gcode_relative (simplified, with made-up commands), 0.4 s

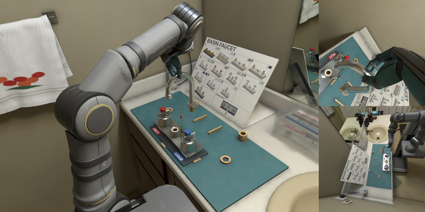R 272 -351 315, 0 -21 -98, 100 -1 0, 13, tips 13 29 104, 19 54 105, 6 53 105. Base. Camera -302 -14 630, 77 -35 -54, -47 -87 -11

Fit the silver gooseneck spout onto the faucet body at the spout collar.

G91 G1 X25.5 Y34.1 Z-49.6 A0.3 B-0.1 C-0.1 S0.0
